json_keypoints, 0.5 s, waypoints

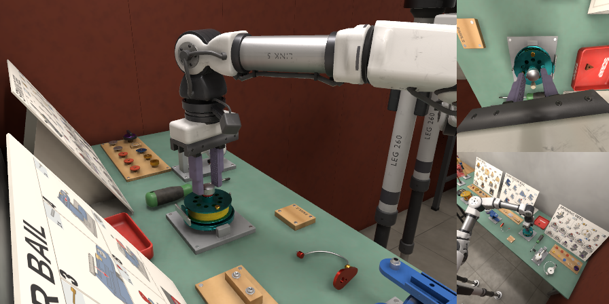R 679 -298 87, 1 0 -100, 100 -6 1, 32. Base. Camera 1056 113 377, -67 -64 -38, -68 73 -2
{"arm": {"points": [678.5, -297.3, 207.4, 653.2, -295.9, 87.3, 705.1, -299.2, 87.6]}, "base": [0.0, 0.0, 0.000]}

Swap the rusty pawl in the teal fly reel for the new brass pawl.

{"arm": {"points": [678.4, -297.2, 207.2, 662.5, -291.4, 87.0, 696.5, -303.2, 87.3]}, "base": [0.0, -0.1, 0.000]}
